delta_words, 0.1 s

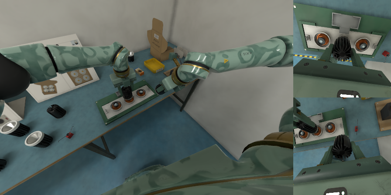R 85 351 337, -30 86 42, 81 0 59, 54. L -110 404 359, -1 100 1, 87 0 49, 53. Base. Camera 499, 0 79 61, 100 0 0

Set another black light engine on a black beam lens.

R right 0 close 13 L right 2 down 2 tipaway 0 close 13 B500500500
